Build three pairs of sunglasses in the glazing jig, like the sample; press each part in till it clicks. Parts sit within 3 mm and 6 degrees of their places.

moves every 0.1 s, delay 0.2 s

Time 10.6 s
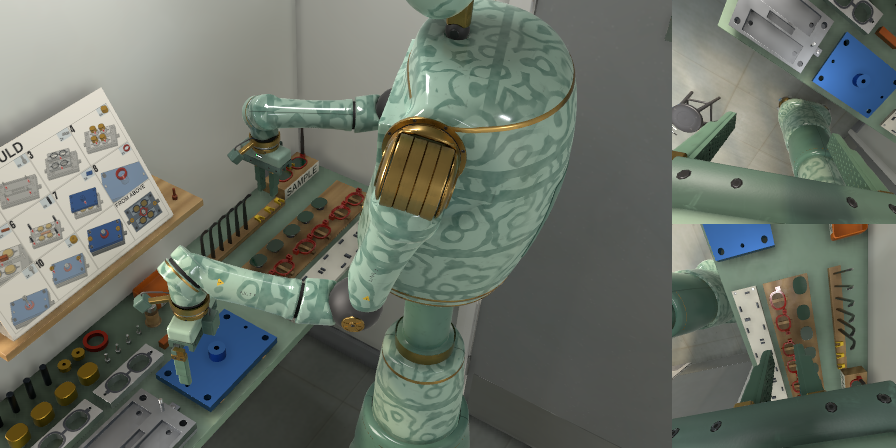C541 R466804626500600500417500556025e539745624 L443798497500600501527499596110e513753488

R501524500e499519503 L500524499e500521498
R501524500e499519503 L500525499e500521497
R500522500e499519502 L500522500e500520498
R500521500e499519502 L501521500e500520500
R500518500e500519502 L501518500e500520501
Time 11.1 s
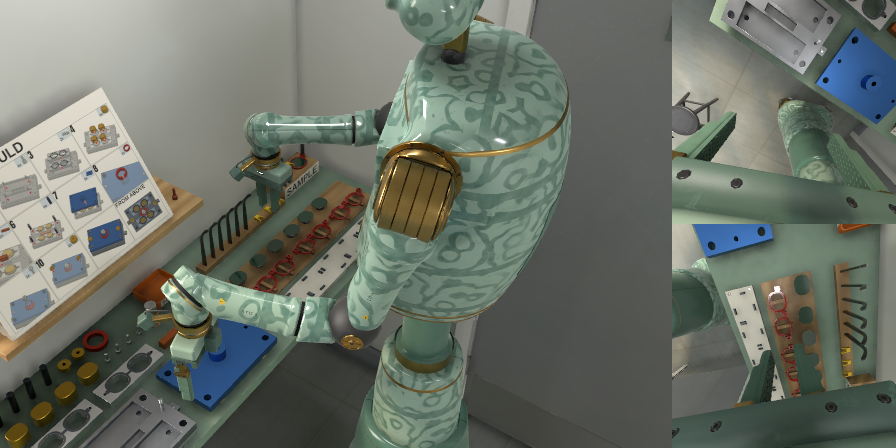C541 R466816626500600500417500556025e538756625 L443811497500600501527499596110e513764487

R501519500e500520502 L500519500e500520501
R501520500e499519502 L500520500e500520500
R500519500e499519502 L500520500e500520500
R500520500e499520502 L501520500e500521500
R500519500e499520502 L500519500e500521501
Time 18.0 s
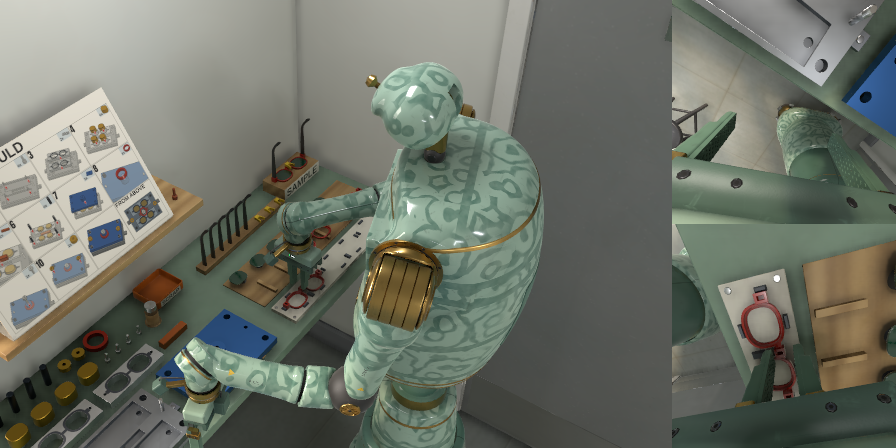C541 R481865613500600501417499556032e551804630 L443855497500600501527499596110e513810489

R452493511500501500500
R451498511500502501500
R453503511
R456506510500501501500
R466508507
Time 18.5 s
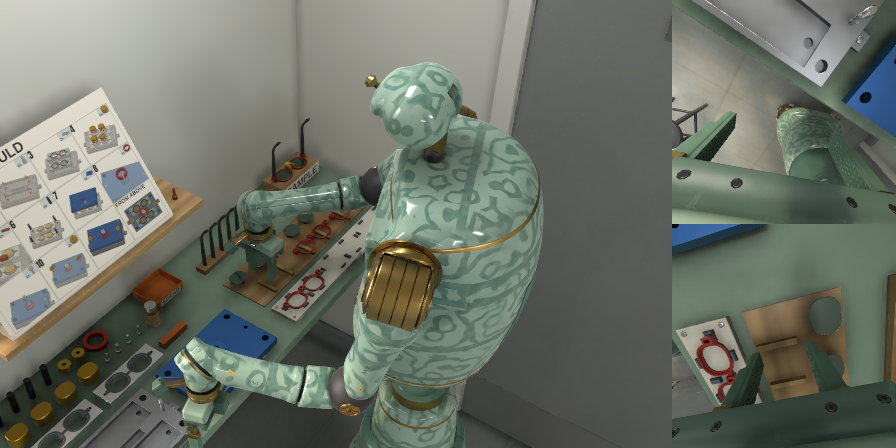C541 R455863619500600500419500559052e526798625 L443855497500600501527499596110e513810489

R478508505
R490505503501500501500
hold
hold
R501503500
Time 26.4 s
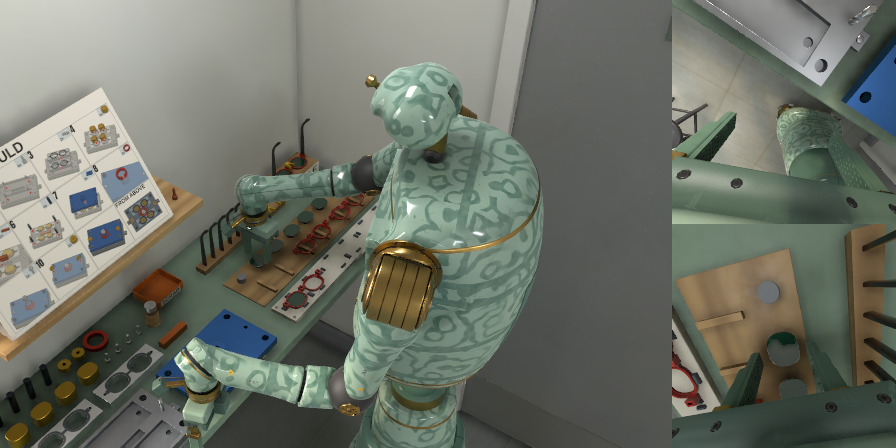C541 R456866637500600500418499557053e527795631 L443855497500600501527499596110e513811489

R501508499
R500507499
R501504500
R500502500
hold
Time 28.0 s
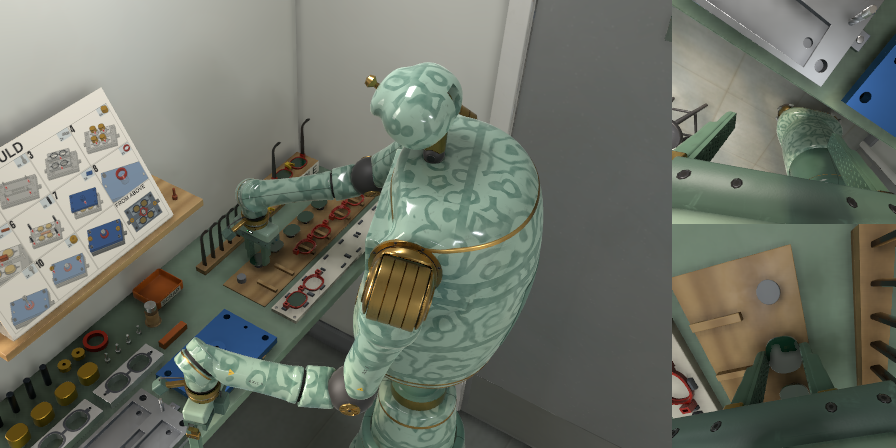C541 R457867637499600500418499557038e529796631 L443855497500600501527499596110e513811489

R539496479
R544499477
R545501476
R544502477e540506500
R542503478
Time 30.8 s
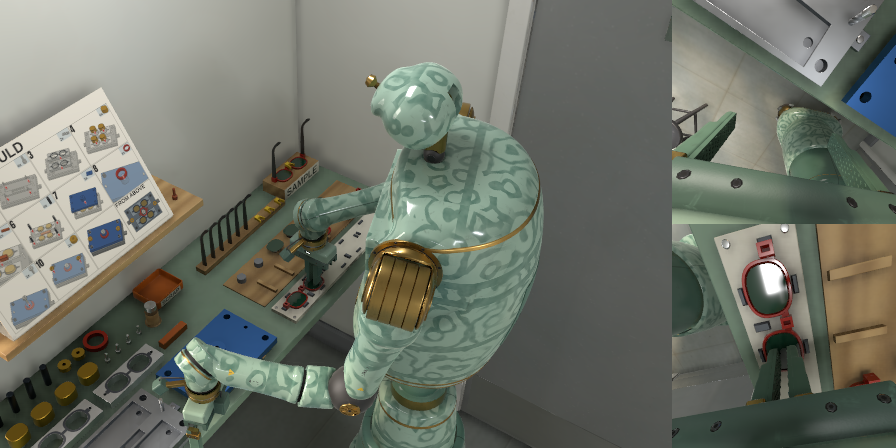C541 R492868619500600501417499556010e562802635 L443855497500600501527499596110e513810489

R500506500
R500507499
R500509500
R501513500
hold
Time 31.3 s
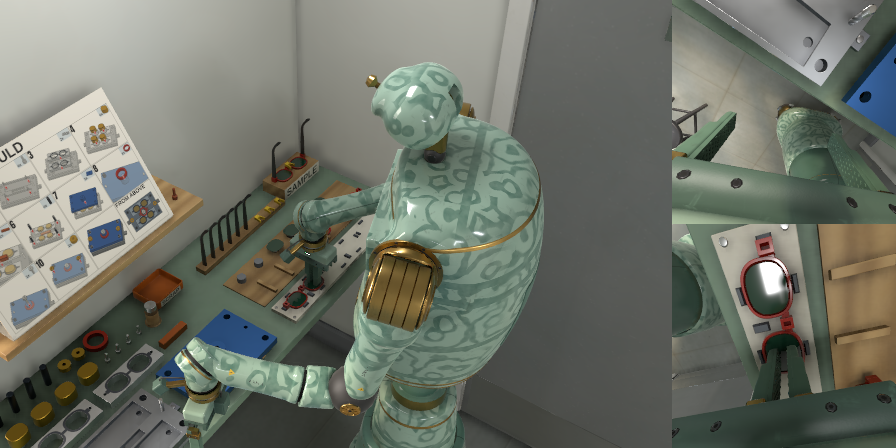C541 R492870619499600501417499556010e562802634 L443855497500600501527499596110e513810489

hold
R500505499
R500499499
R500492499
R500486501
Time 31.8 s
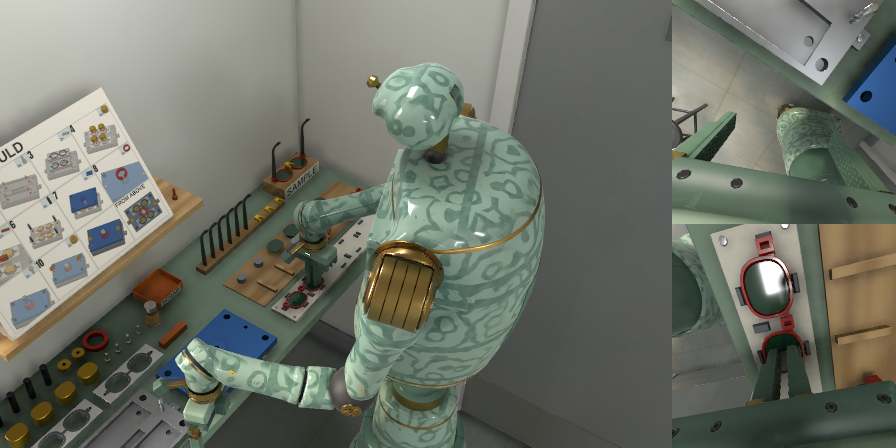C541 R492870619500600501417499556010e562802634 L443855497500600501527499596110e513811489

R500486509
R499489520500500500516
R497493535
R497497545e501489515
R497499549500501500500
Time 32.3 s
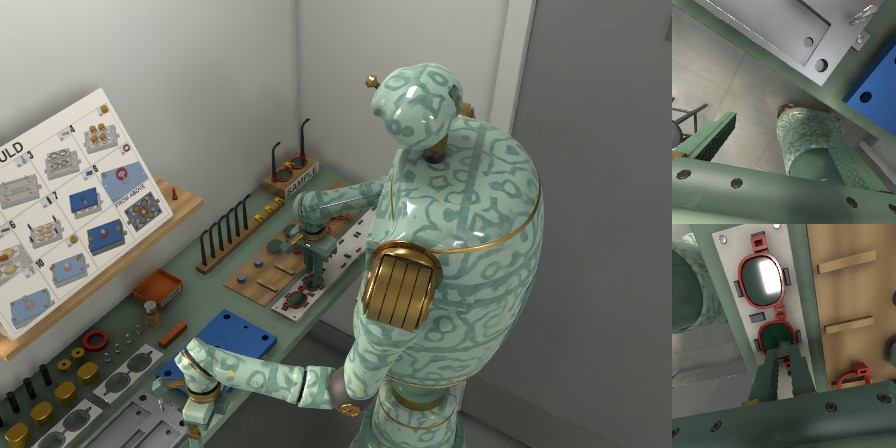C541 R492864625500600501417499556026e562799640 L443855497500600501527499596110e513810489

R498500551
R497500550
R497501547
R498503536
R499504523
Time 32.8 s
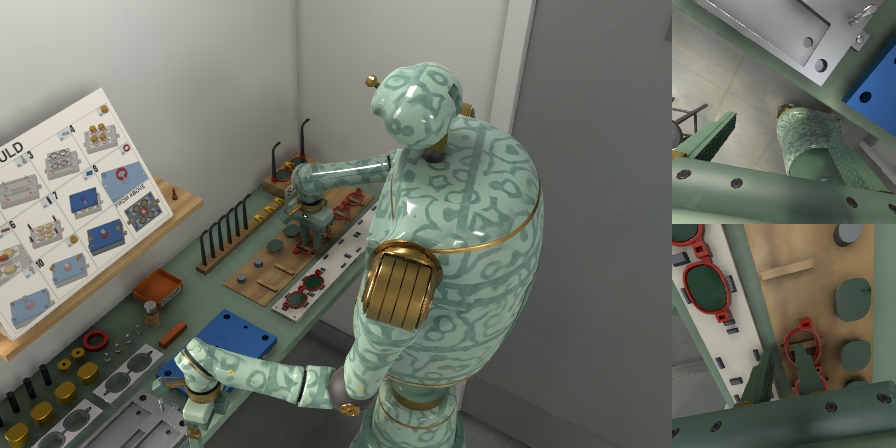C541 R490864652500600501418499557026e560793647 L443855497500600501527499596110e513810489

R500503511
hold
hold
hold
hold
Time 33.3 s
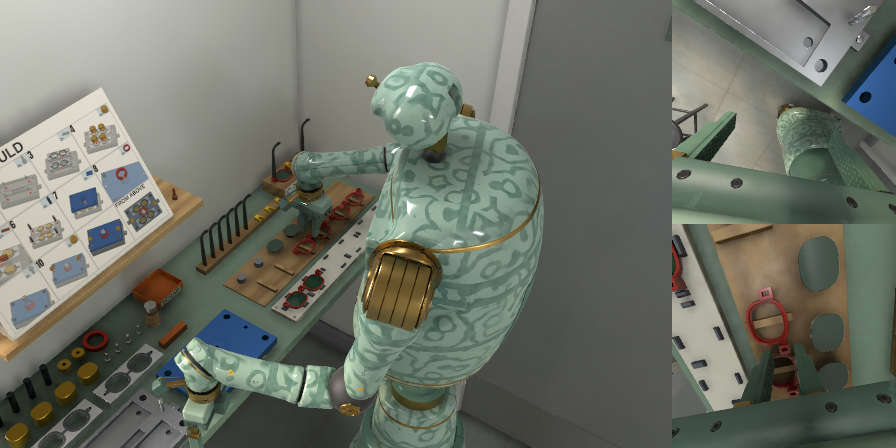C541 R489865661499600501418499557026e559792648 L443855497500600501527499596110e513810489

R499503500
R499506500
R500507500
R500506499
R500504499
R500502500
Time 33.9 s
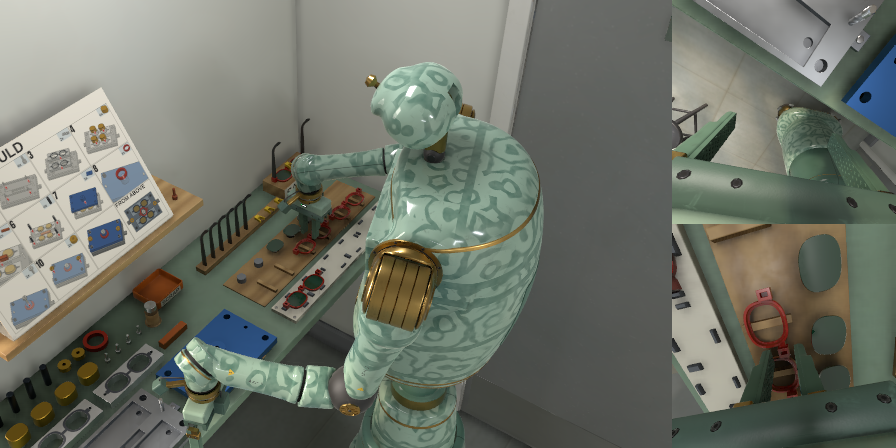C541 R489868661499600501418499557026e558793647 L443855497500600501527499596110e513810489

hold
hold
R500500499500500500475
hold
hold
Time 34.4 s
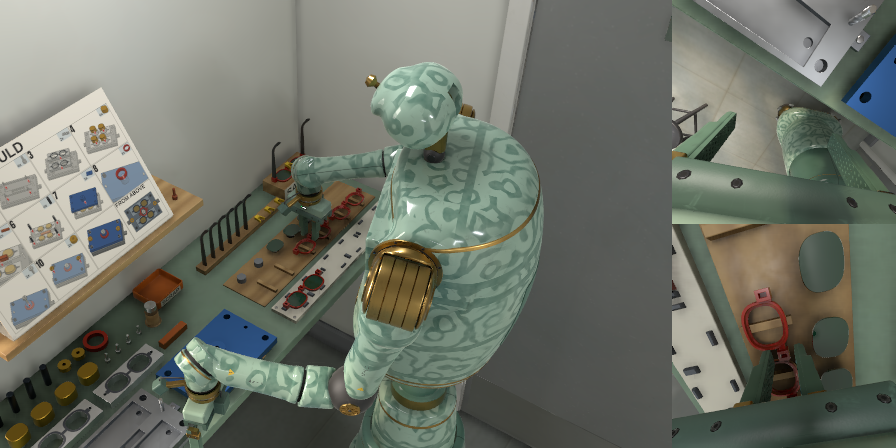C541 R489869661499600501418499557023e557793647 L443855497500600501527499596110e513810489

hold
R500499500
R500497500
R502495499
R510492493
R520491487
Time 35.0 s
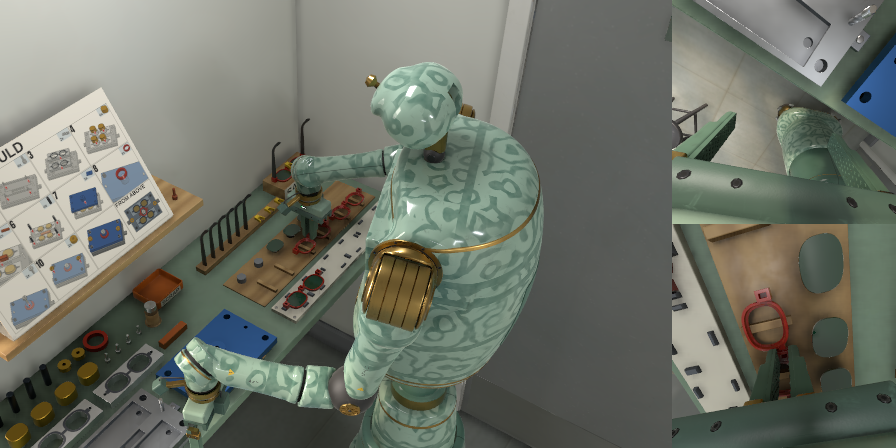C541 R489867660499600501418499557012e558793647 L443855497500600501527499596110e513810489

R532494479e535496503
R539498473e540495500
R535502476
R524503484
R511503492
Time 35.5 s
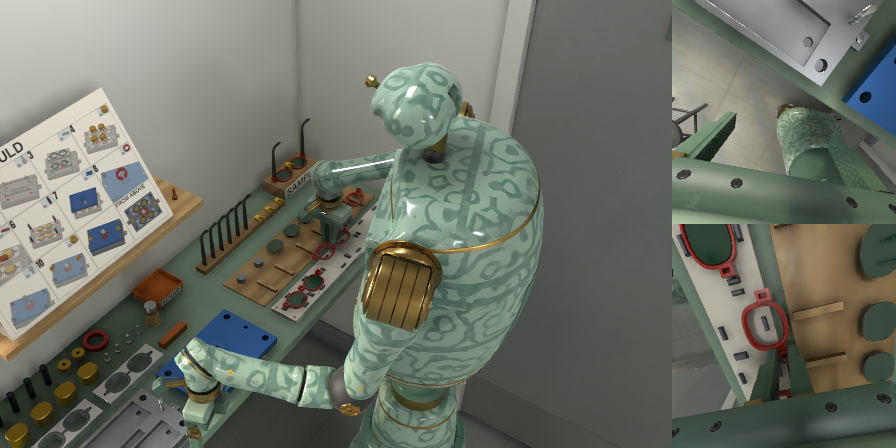C541 R505865650499600502418498557012e575790649 L443855497500600501527499596110e513810489

R503501497
hold
hold
R501502500
R501504500
R500505500
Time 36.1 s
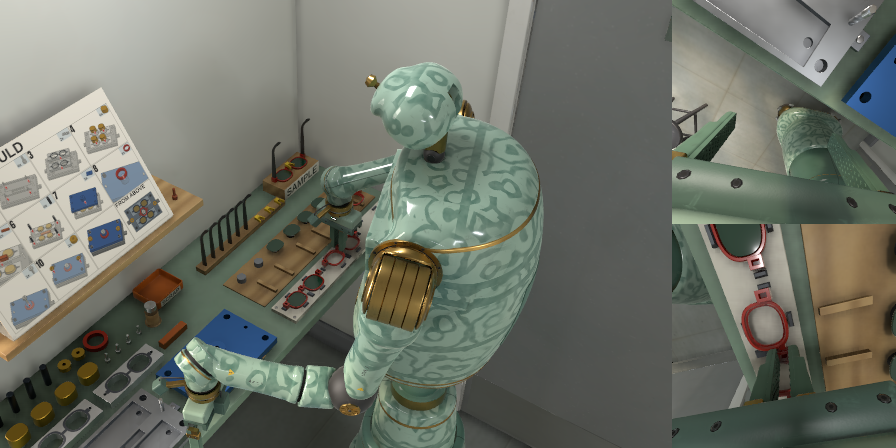C541 R508866647500600501418499557012e577789648 L443855497500600501527499596110e513810489

R499506500
R500505500
R500503500
hold
hold
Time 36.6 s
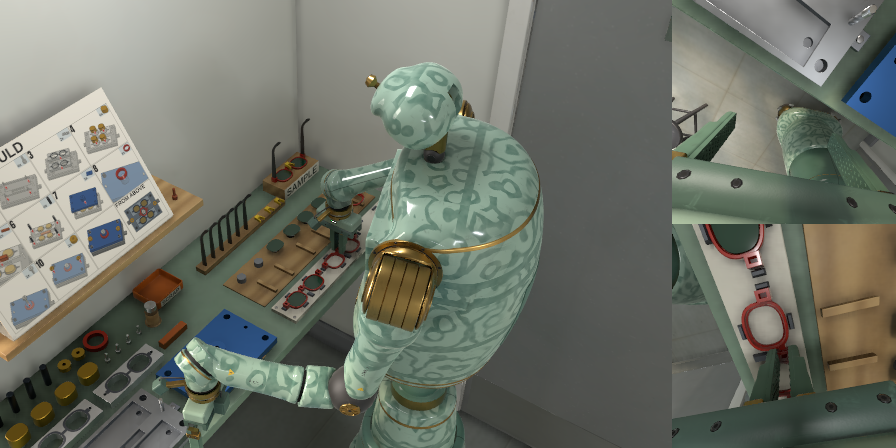C541 R508869648500600501418499557012e577791647 L443855497500600501527499596110e513810489

R501500500500500501511
hold
R500500500
hold
hold
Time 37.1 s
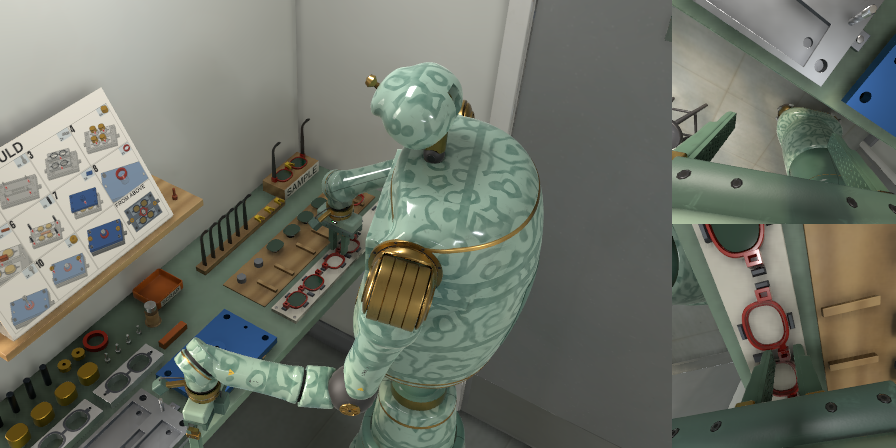C541 R508869648499600501418498557023e577790647 L443855497500600501527499596110e513810489

R500495500
R499490500
R491487500
R480486502500500500529
R466487503
R455490504500499499500
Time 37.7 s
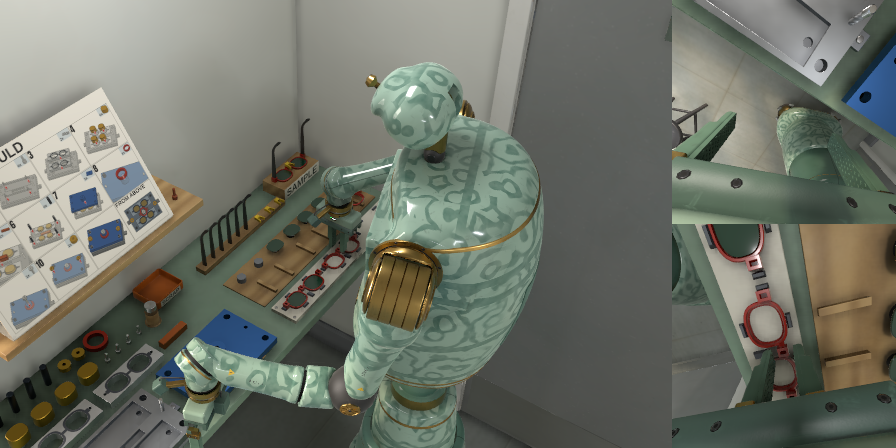C541 R505865648499600501418498557026e574790649 L443855497500600501527499596110e513810489

R450494504e453513490
R449498504e452511486
R450503504500499501500
R453506504
R464509504
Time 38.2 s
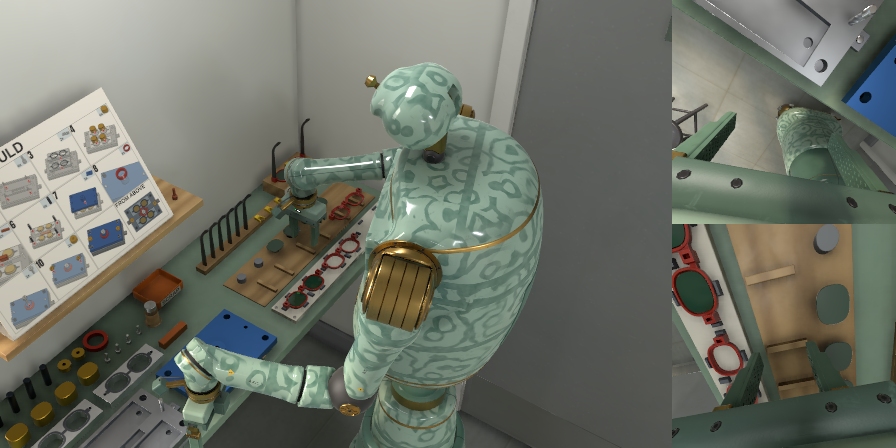C541 R480862650500600500417500556052e549795643 L443855497500600501527499596110e513811489

R478509502
R490505501
hold
hold
hold
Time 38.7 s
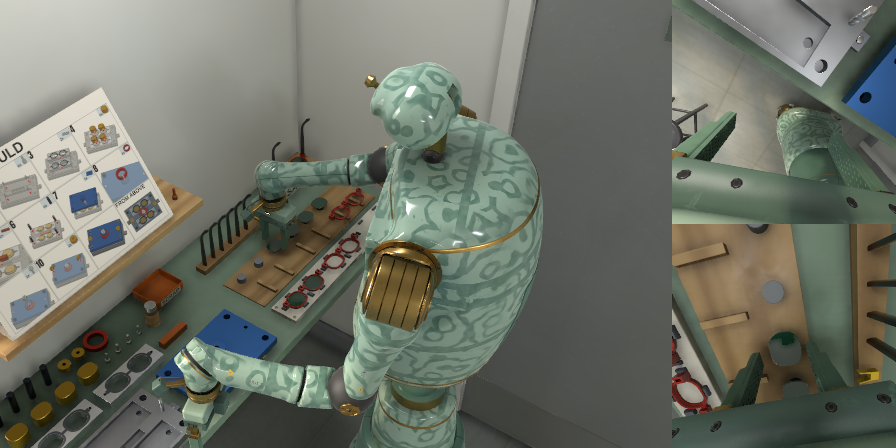C541 R466865651499600500417499556052e536795639 L443855497500600501527499596110e513811489

R501504501501501500500
R501507501501503500500
R500507501
R500506501500501500500
R500504500
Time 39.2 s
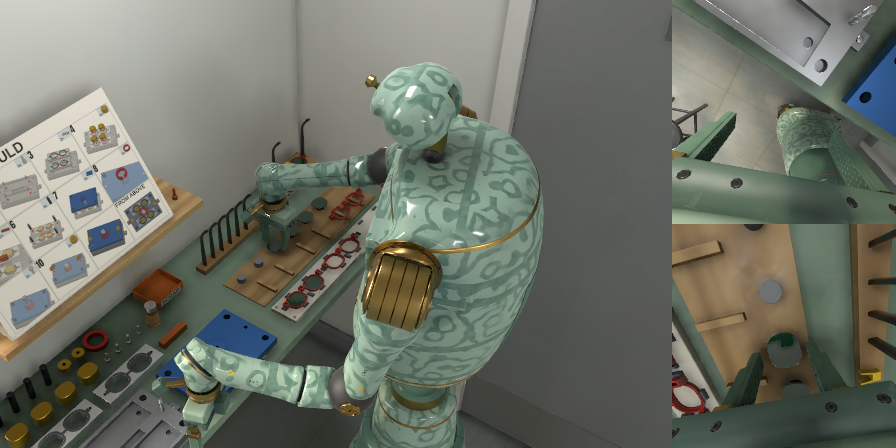C541 R466867651499600501418499558052e536795638 L443855497500600501527499596110e513811489

R501502499
hold
hold
R500500500500500500482
hold
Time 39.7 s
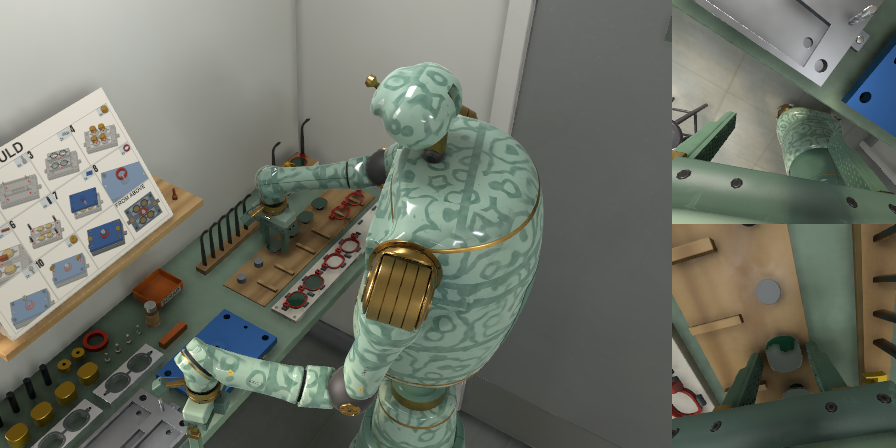C541 R466869651499600501418499558052e536795638 L443855497500600501527499596110e513811489

hold
R500499500500500500493
hold
R500497500
R502493499
R509489497
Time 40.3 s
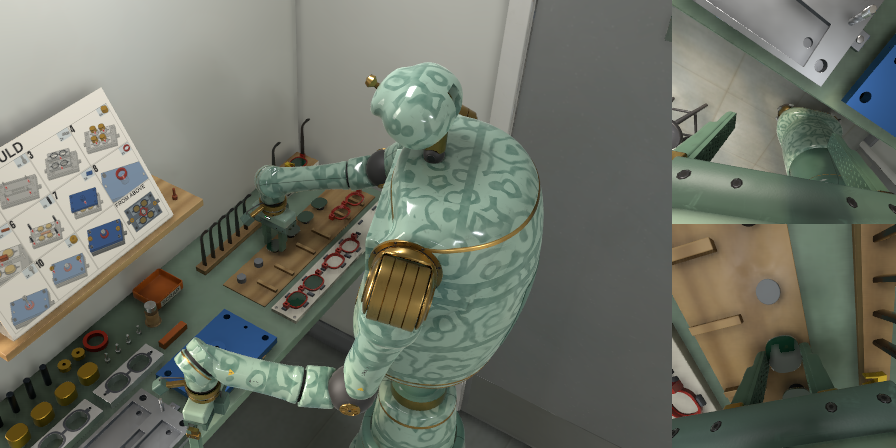C541 R466869651499600501418499558038e536795638 L443855497500600501527499596110e513811489

R517487494
R531491490
R543495486
R549499484499499500500
R549501483
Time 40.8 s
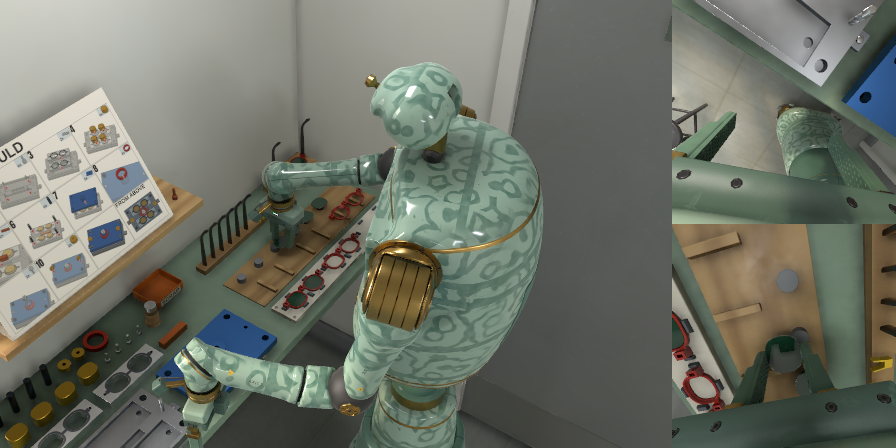C541 R476864648499600502418498558038e551796643 L443855497500600501527499596110e513811489

R548502484e545495505
R545502485e540494503
R535505488500499499500
R523507492
R510505497
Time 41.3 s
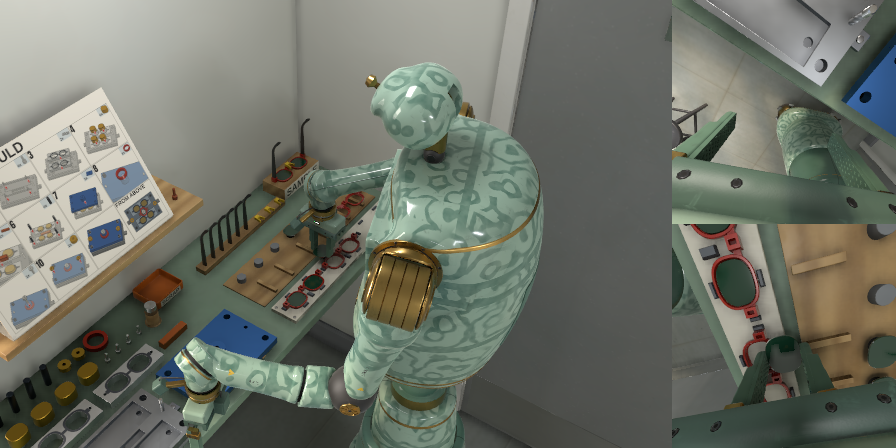C541 R502865640499600501418498557038e574793646 L443855497500600501527499596110e513811489

R503502499
hold
hold
R499503500
R499506500
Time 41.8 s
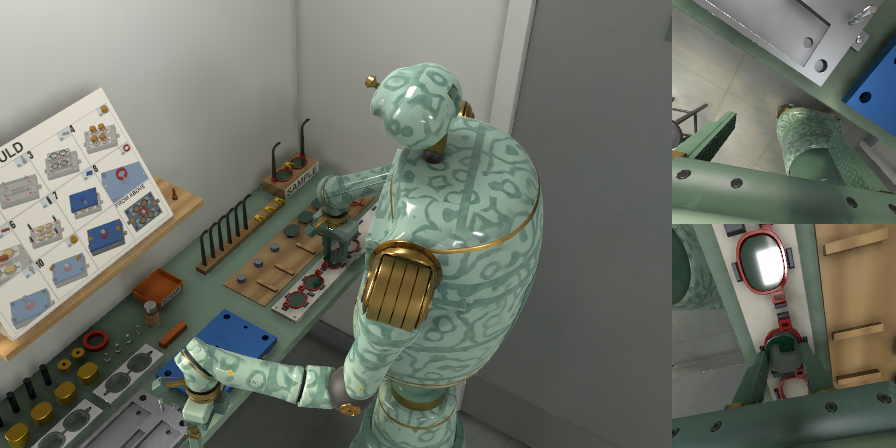C541 R506866638499600501417499556038e576793646 L443855497500600501527499596110e513811489

R500507500
R500505500
R500503500
R500502500500500500510
R500502500500500500509
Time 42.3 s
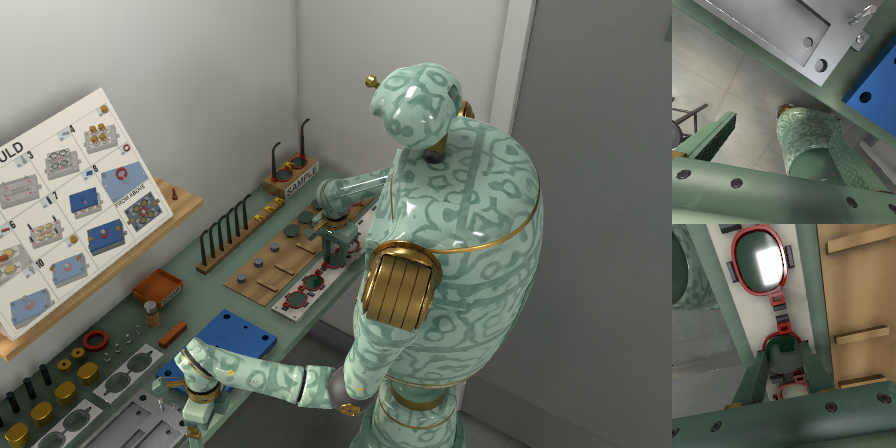C541 R505869638499600501417499556038e575794645 L443855497500600501527499596110e513811489

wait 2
R501501500
R501498500
R501496500500500501463
R500497500
hold
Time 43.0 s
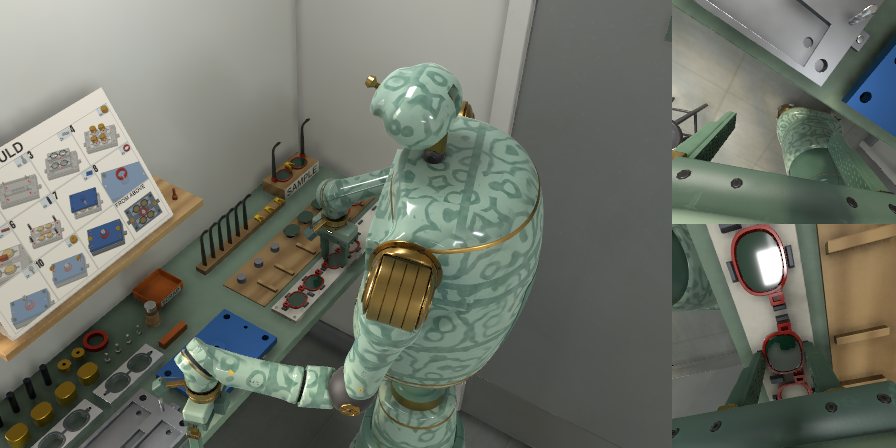C541 R505869638499600501417499556032e575793645 L443855497500600501527499596110e513811489

R499501499
R500503499
R500506500
R500508500
R501510500
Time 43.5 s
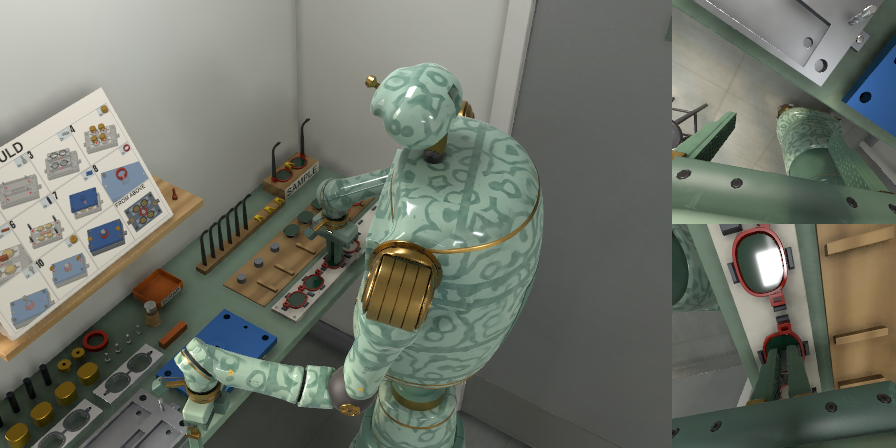C541 R505869638499600501417498556009e575794645 L443855497500600501527499596110e513811489

R501514500
R501514500
hold
hold
R501507500
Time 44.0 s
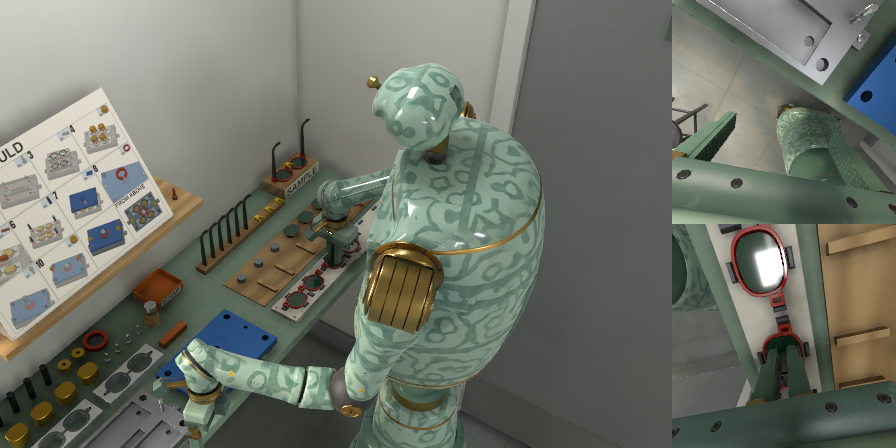C541 R505870638498600501417498556009e575794644 L443855497500600501527499596110e513811489

R501500500
R501493500
R499487501
R494486506500501500500
R487489513500502500540
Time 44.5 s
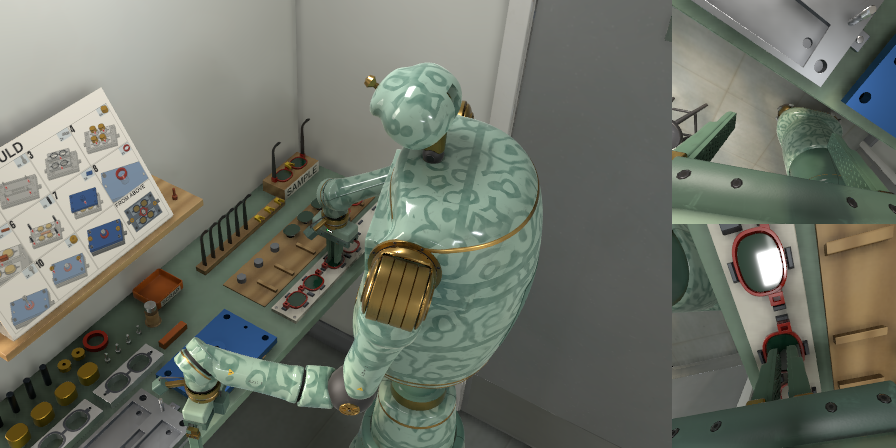C541 R505867639499600501417498556009e575793646 L443855497500600501527499596110e513811489

R477494523500503500540e481502501
R469497531500503500528e472505499
R466498533500503500500
R466499534500504500500
R466500534500504500500
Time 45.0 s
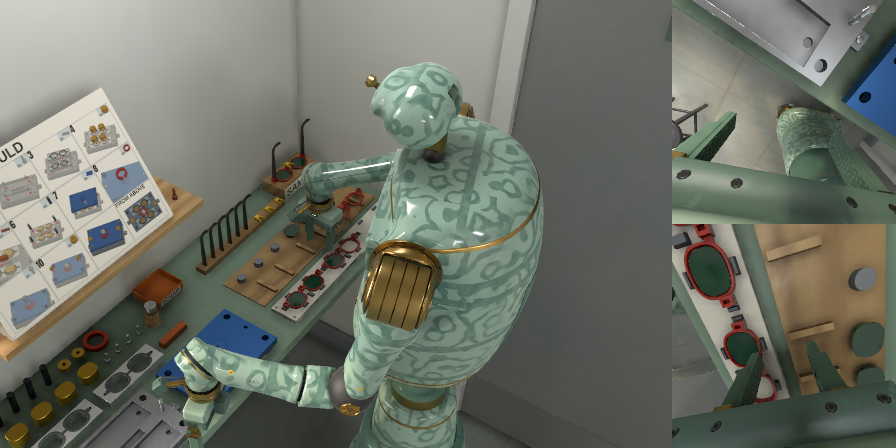C541 R492864652499600501420499560052e563793647 L443855497500600501527499596110e513811489

R468501532501504500500
R475503524
R485505515501501501500
R493503507
R498501502
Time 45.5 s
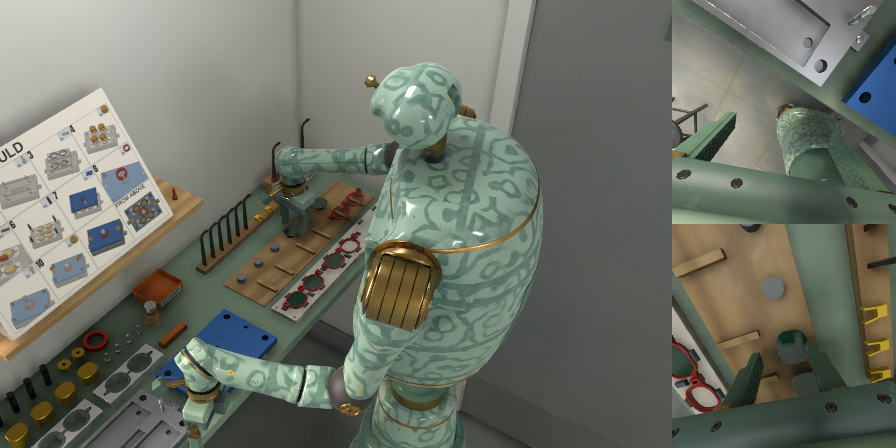C541 R477865666499600500424499565052e545792646 L443855497500600501527499596110e513811489

hold
hold
R501502500500502500500
R501505501500503499500
R500507500
R500507500
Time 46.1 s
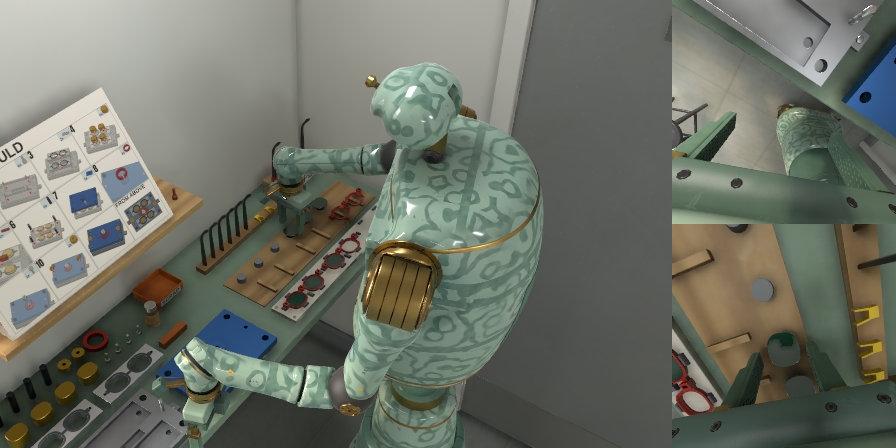C541 R477866667499600501425499566052e544793645 L443855497500600501527499596110e513811489

R501505500
hold
hold
R500500500500501500482
hold
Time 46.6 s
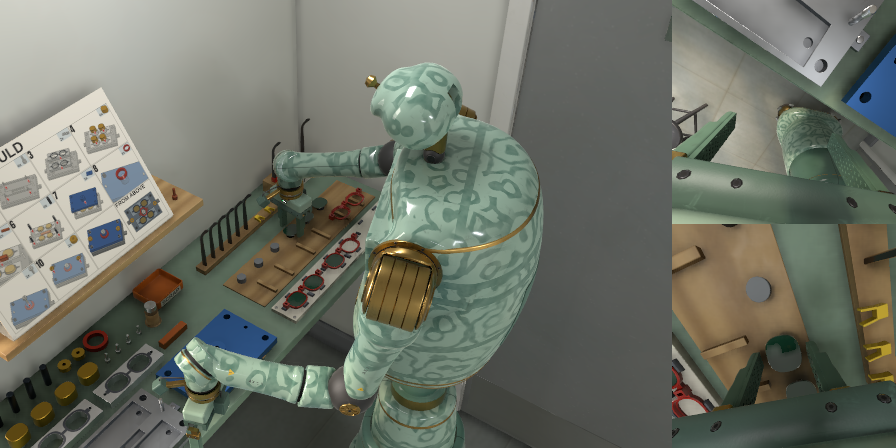C541 R477869667500600501426499567052e543793644 L443855497500600501527499596110e513811489

hold
R500500500500500501493
R500499499
R501497500
R502493500
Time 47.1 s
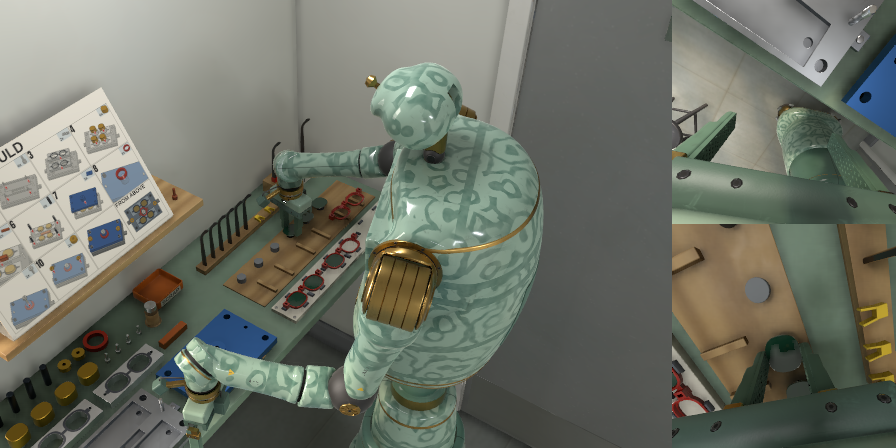C541 R477869667499600501426499568038e543793644 L443855497500600501527499596110e513811489

R508489497500499500500
R517487493500498499500
R531491489500497499500
R542496485499496500500
R547499483499495500500
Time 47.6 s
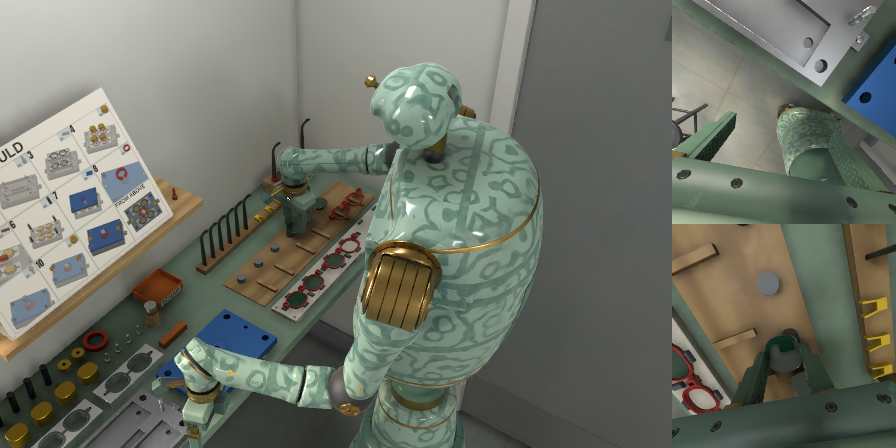C541 R482864665499600501425499566038e554792648 L443855497500600501527499596110e513811489

R549500482499495500500e548491505
R548501482499495500500
R545503483500495499500
R533505488500497499500
R521507493
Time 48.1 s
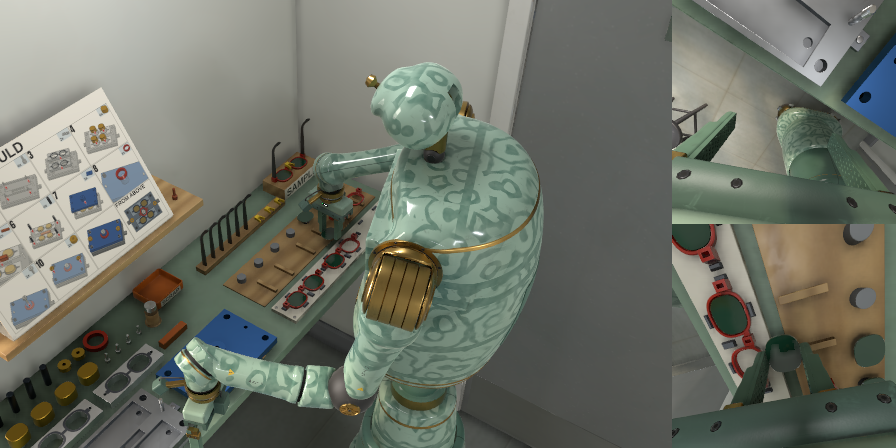C541 R507864656499600501419498559038e579786651 L443855497500600501527499596110e513811489

R511505497500499500500
R504502499500499500500
hold
hold
R500503501
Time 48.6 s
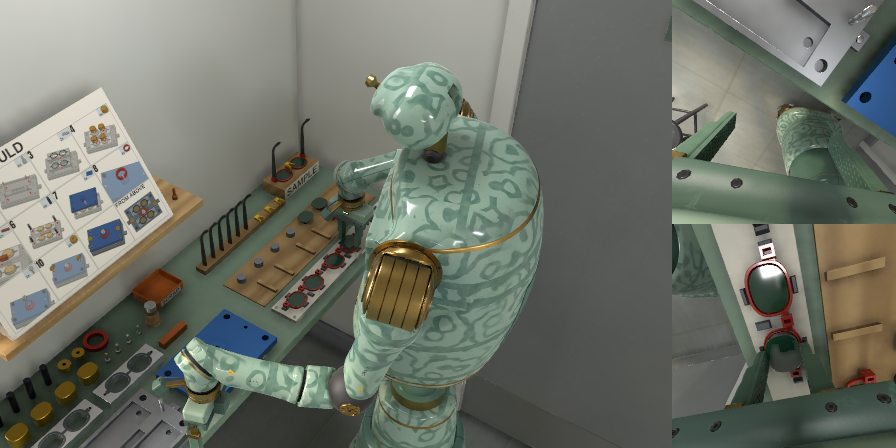C541 R515866653499600501417499556038e583784651 L443855497500600501527499596110e513811489

R500505501
R500506501500501500500
R500505500
R500503500
R500502500500500500510
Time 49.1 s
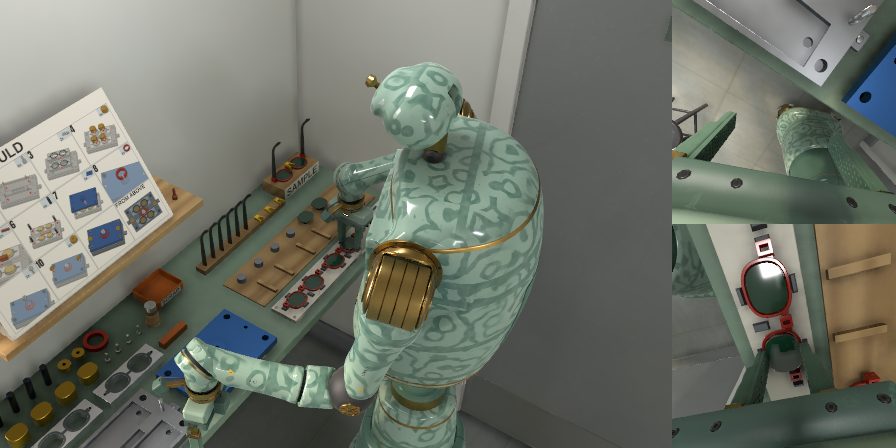C541 R515869654499600501418499557038e583786650 L443855497500600501527499596110e513811489

R500501500500500500509
hold
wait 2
R501497500
R501495499500500500463
R500496499
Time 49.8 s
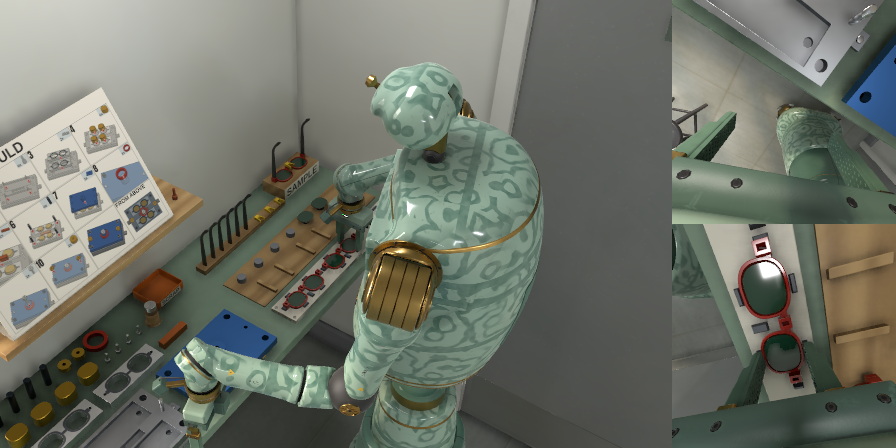C541 R515869654499600501418499557047e583786650 L443855497500600501527499596110e513811489

hold
R499502500
R500504500
R500505500
R500507499
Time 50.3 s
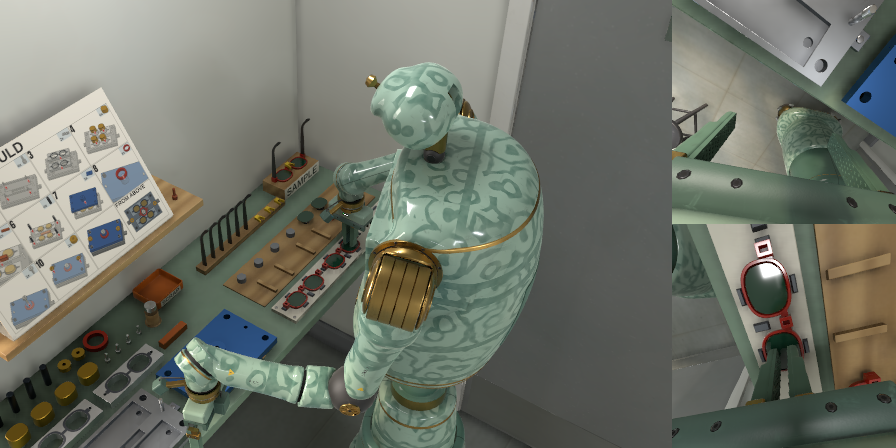C541 R515869653499600501418499557010e582786650 L443855497500600501527499596110e513811489

R500509499
R501512499
R501513499
hold
hold
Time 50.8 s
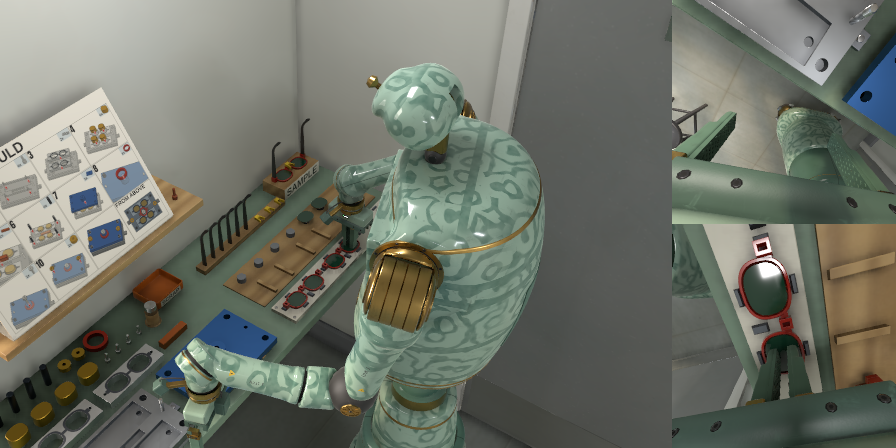C541 R515870653499600502418498557010e582786650 L443855497500600501527499596110e513810489

R500505499
R500499499e503500499
R500492499e504497501
R500486501e504494504
R500485509
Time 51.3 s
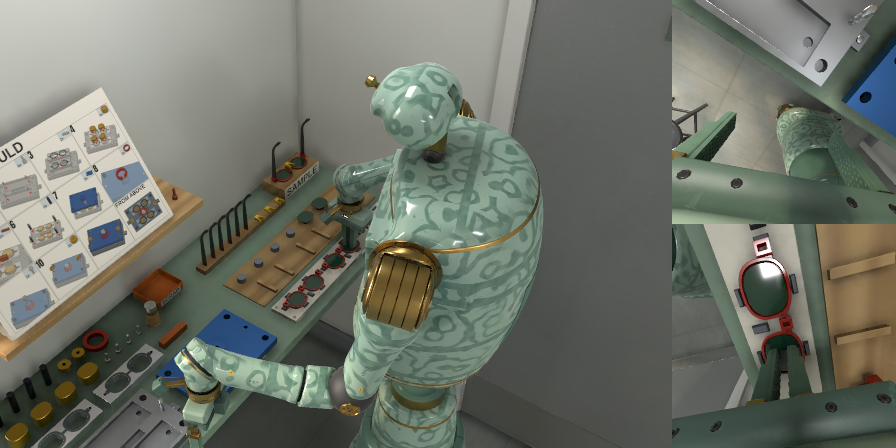C541 R515868653500600501418499557010e583786650 L443855497500600501527499596110e513811489

R499489520500499500515
R498494534
R497497546
R497498549
R497499550
